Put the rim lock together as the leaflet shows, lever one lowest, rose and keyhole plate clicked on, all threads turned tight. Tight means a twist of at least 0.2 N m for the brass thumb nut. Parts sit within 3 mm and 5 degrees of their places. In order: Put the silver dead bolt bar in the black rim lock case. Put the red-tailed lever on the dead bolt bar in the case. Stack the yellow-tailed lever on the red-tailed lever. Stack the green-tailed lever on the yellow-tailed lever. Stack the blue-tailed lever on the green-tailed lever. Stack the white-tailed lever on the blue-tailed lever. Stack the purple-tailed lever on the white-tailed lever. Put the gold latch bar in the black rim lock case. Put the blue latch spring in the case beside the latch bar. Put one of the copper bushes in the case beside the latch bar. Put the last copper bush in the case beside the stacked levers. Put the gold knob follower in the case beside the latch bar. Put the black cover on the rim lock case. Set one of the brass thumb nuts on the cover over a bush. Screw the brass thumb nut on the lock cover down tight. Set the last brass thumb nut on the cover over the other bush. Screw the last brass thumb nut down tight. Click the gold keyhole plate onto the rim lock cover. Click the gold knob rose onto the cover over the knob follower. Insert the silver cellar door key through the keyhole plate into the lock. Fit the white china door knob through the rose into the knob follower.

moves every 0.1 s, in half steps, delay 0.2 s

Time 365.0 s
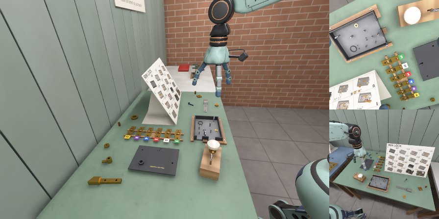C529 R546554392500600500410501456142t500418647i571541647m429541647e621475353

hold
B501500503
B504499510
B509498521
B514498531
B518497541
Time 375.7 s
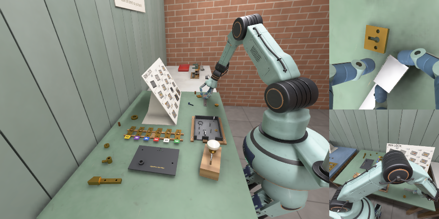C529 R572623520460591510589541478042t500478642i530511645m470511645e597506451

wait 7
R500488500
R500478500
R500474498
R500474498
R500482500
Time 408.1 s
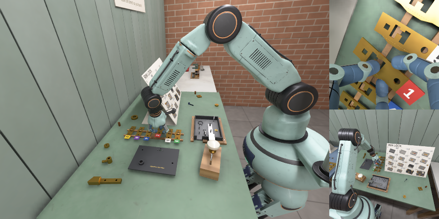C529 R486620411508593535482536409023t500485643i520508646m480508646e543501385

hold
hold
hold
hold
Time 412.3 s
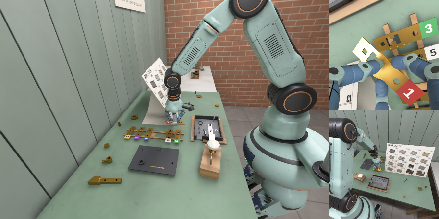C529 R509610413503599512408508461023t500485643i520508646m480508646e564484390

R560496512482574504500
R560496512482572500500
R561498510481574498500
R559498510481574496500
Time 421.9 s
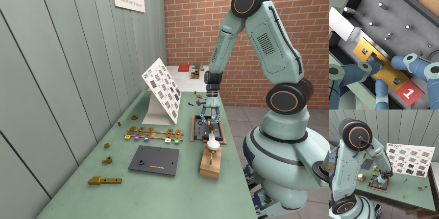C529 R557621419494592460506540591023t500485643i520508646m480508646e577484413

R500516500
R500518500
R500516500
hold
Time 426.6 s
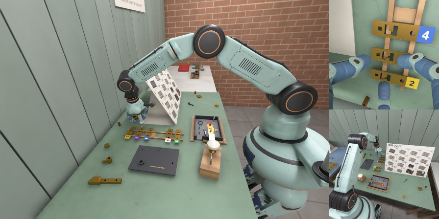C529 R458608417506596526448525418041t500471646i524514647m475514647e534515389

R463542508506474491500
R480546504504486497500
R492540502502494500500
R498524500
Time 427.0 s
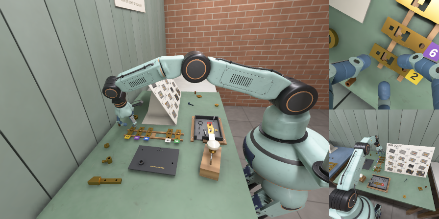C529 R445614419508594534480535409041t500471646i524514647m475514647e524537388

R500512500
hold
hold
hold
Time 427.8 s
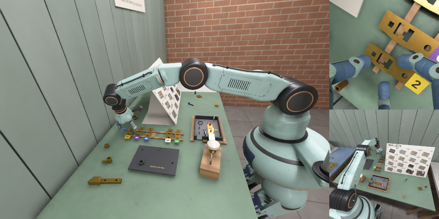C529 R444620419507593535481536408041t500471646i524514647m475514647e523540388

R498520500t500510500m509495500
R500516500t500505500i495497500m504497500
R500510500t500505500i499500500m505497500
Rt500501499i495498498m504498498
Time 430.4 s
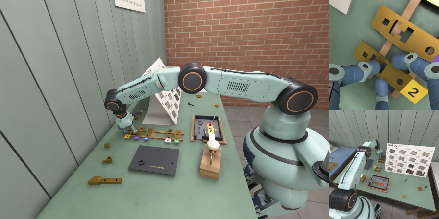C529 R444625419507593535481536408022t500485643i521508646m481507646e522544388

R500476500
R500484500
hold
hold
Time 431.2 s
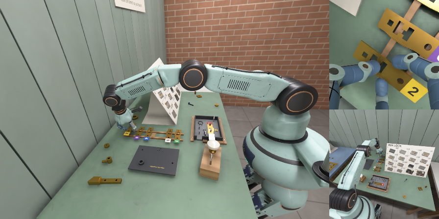C529 R444620419507593535481536408022t500485643i521508646m481507646e523541388

R535458493496526511500
R557470490493542516500
R579484486489558518500
R591492483488566519500
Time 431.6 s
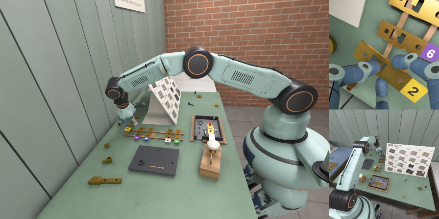C529 R449611418506594532466532412022t500485643i521508646m481507646e527529388

R592494481488570519500
R594494483487572517500
R597494484485572515500
R596496482484572513500
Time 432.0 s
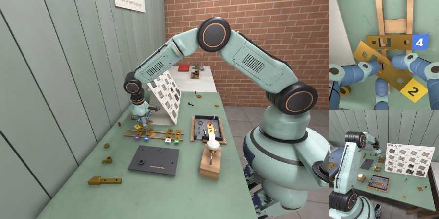C529 R471610414504598521420515443022t500485643i521508646m481507646e542504390

R596496482486574511500
R596496482485574507500
R592496483483572506500
R593496485483572506500
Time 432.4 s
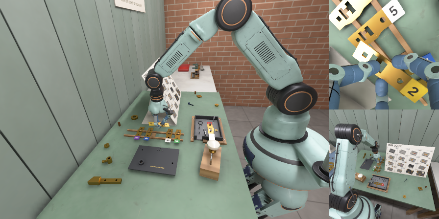C529 R490609410502599510401503486022t500485643i521508646m481507646e552493390

R595496487484574503500
R594496489484572499500
R593496495483572497500
R593496505483572495500
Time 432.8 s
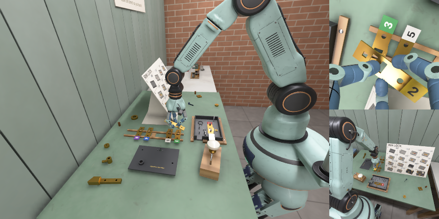C529 R512609406499600496411501546022t500485643i521508646m481507646e569482391

R593496514482572493500
R590496520482572491500
R590496529482572489500
R587498535481570488500
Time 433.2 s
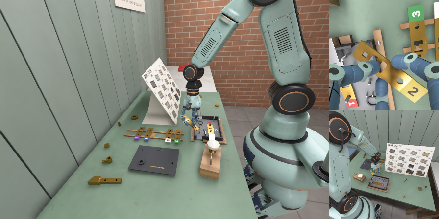C529 R533608408497599484449512585022t500485643i521508646m481507646e580476392

R588498539483568485500
R575506536485558485500
R563516530487550484500
R541534522492532489500
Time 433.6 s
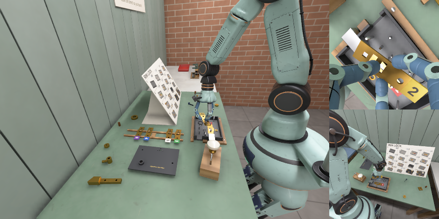C529 R551608415494596472497527596022t500485643i521508646m481507646e586475396

R525548513494518493500
R511548504
R502534502
R500518500502500500500
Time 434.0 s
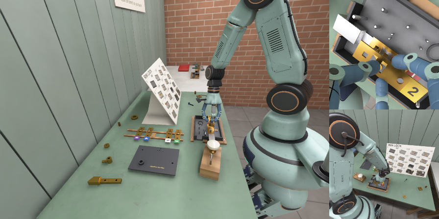C529 R557616418494595468515532593022t500485643i521508646m481507646e581479405

hold
hold
hold
R500506500500498500500
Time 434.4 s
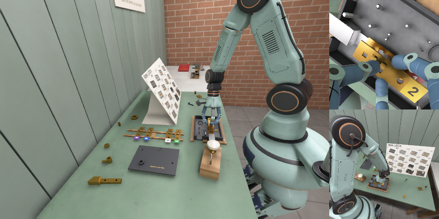C529 R557619418495595469515532594022t500485643i521508646m481507646e579480407

R500514498
R500516498500498500500
R500514500
R500518500
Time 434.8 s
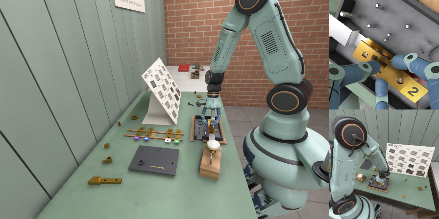C529 R557621418495595469514532594022t500485643i521508646m481507646e578482408

R500520500
R500514500
hold
hold
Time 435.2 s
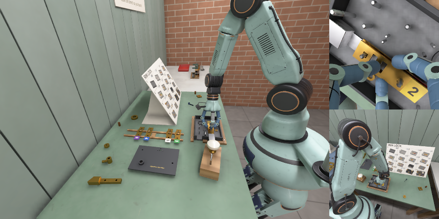C529 R557624418495595468514532594022t500485643i521508646m481507646e575484411

Ri490498497
Rt500497501i493500498m506500498
Rt500491502i499503500m500504500
Rt500488503i503506501m496506501
Rt500490502i503506501m496507501
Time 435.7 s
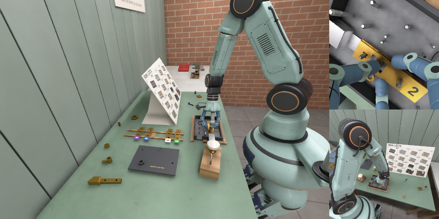C529 R557624418495595469514532594026t500482644i521508646m480508646e575484411

Rt500495501i503506501m496506501
Rm495506501
Rt500496501i503505501
Ri503505501m494505501
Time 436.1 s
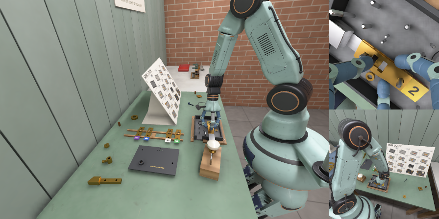C529 R557624418495595469514532594034t500475646i523512646m479512646e575484411

Rt500495501i503505501
Rt500495502i503505502m494505502
R502500500t500495502i503505502m493504502
R502488500t500494502
R500470498m493504502
R499448496500496502500t500495501i500499500
R493434497503490504500t500499500i499497499m500499500
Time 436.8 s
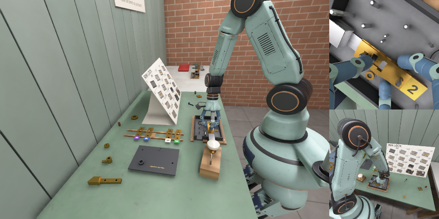C529 R557623418495595469514532594041t500473647i525516647m476516647e576483410

R485442495507472507500t500503499i498497499m503497499
R474460493513454512500t500503499i499498499m504497499
R465480491515440513500
R461494490517432513500
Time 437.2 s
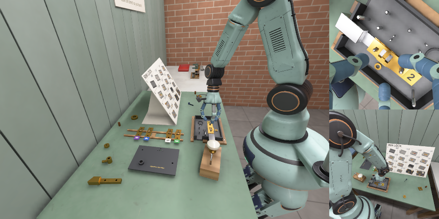C529 R555610417496596472498528596044t500470647i525515647m473516647e585476397

R461498488517430513500
R461498488517428511500
R463498489516428509500
R463498487516428507500
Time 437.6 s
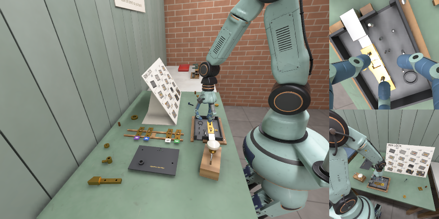C529 R548609415498598482455515588041t500471647i524514646m475515647e585475394

R461498488517428505500
R461500488517428503500
R463500487514428499500
R463500489514428497500
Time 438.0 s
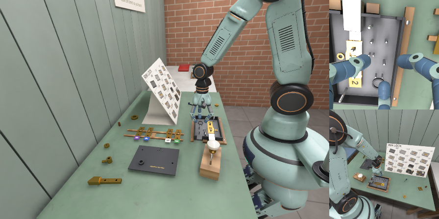C529 R538608413500600495411502546041t500471647i524514646m475515647e582475390

R463498489513428495500
R461498488515428495500
R461500488515430493500
R463500487514428489500
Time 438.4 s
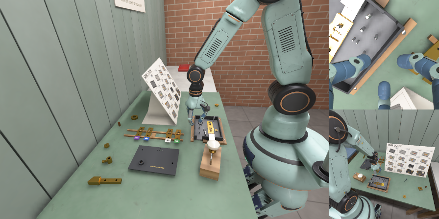C529 R530608411503600507400503493041t500471647i524514646m475515647e578477388

R463500487511430485500
R463500487511430485500
R463500489513430483500
R463500489512430481500
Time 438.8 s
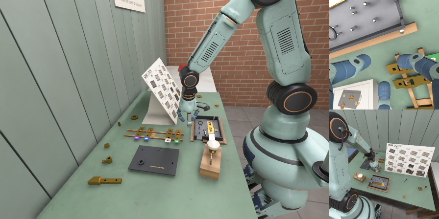C529 R523608409504598517415513449041t500471647i524514646m475515647e573479387

R463504487512430479500
R465512489510436480500
R472530492509452482500
R483546495506470489500
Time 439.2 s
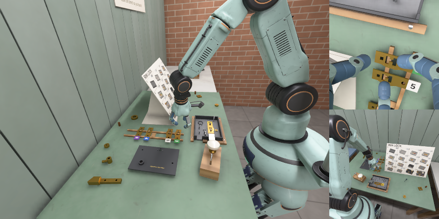C529 R515608407506596529455529415041t500471647i524514646m475515647e567482384

R493546497503486495500
R498534498
R500518500500500500500
hold
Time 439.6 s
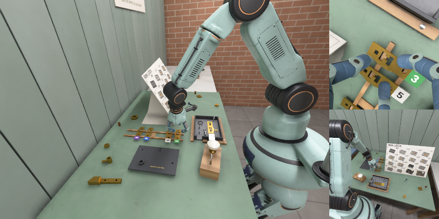C529 R510616406507593535481536409041t500471647i524514646m475515647e558488383

hold
R500508500
R498518500
R496524501
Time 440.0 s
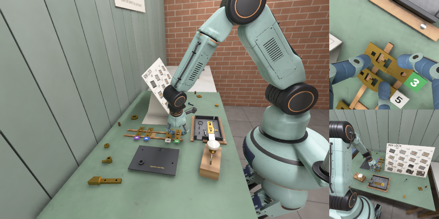C529 R510618406508593535481536409041t500471647i524514646m475515647e556489383

R496524501t500506500i496498500m505497500
R498522500t500510500i492495500
R500516500t500505500i496498500m505497500
R500510500t500505500m501499500
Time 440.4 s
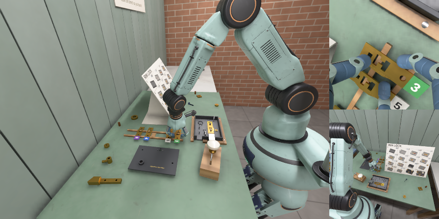C529 R510623406508593535481536409039t500473647i524514646m476514647e553492383

Rt500502499i496499499m505498498
R500504502t500505497i491497496m509496496
R500504502500498500500t500505497i490496496m510495496
Rm510496496
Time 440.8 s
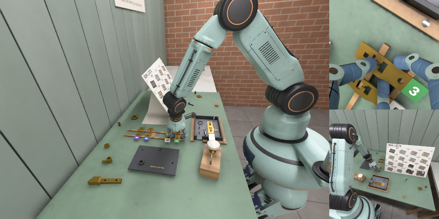C529 R510625406507593535481536408028t500481647i521511647m479511647e551493383

hold
R500502500
hold
hold
hold
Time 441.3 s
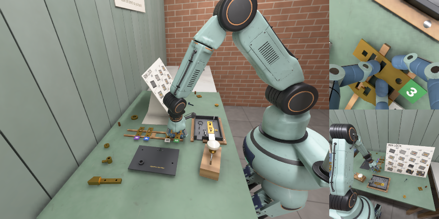C529 R510625406507593535482536408022t500485644i520508646m480507645e551493383

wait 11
R500492500
R500482500
R500474500
R500474500
R500484500
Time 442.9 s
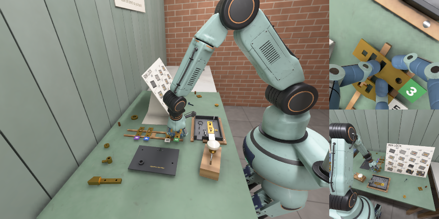C529 R510623406507593535482536408023t500485644i521508646m480507645e552492383

hold
hold
hold
hold
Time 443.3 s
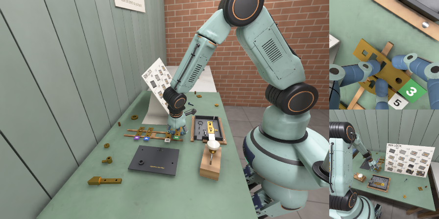C529 R510620406507593535482536408023t500485644i521508646m480507645e555490383

hold
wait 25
R500484500500502502500
R502468502498506502500
R513456503496520509500
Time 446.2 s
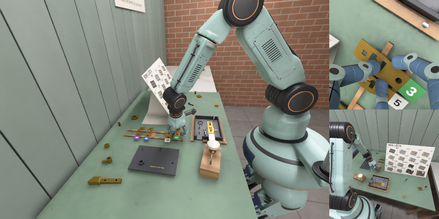C529 R510620406507593535482536408023t500485644i521508646m480507645e555490383

R522458506493538514500
R531470510489554518500
R537486513488566521500
R539494512488572521500
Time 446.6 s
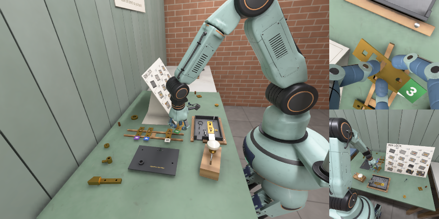C529 R513611407506595530461530413023t500485644i521508646m480507645e562485384

R539496512488572519500
R539496512485574517500
R541496512485574515500
R542494514486574511500
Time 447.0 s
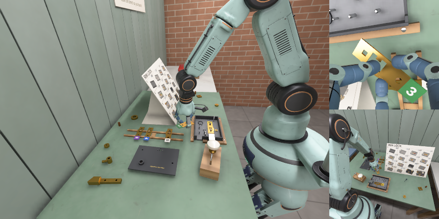C529 R522610409503598518418513444023t500485644i521508646m480507645e570480387

R540494514486572509500
R539496512483574508500
R539496512483574506500
R540496514484574501500
